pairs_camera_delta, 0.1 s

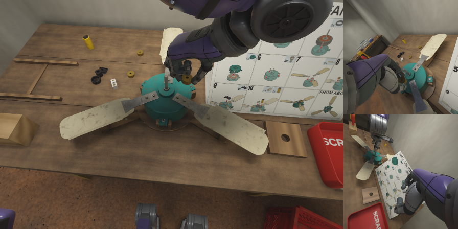R 440 -73 206, 1 48 88, -60 -70 38, 16, tips 17 25 106, 17 69 108, 6 44 74, -10 40 66. L 37 -86 375, -1 48 88, 88 41 -22, 18, tips 15 -31 124, 24 -64 125, 6 -64 125, -10 -43 56. Base. Head 6 61. Camera 469, 0 -48 -88

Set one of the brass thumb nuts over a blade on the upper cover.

R: position x=-1 y=-1 z=+0 rotation rx=+0.0 ry=+0.1 rz=+0.0 grip=+1 thumb thumb_x=+0 thumb_y=+0 thumb_z=+0 index index_x=+0 index_y=+0 index_z=+0 middle middle_x=+0 middle_y=+0 middle_z=+0 ring ring_x=+0 ring_y=+0 ring_z=+0 | L: position x=-1 y=+0 z=+0 rotation rx=+0.0 ry=+0.1 rz=+0.0 grip=-15 thumb thumb_x=+2 thumb_y=-14 thumb_z=-5 index index_x=-1 index_y=+7 index_z=-2 middle middle_x=+0 middle_y=+6 middle_z=-2 ring ring_x=+0 ring_y=+0 ring_z=+0 | base forward=+0 left=+1 turn_left=+0.0 | head pan=+0.1 tilt=+0.0
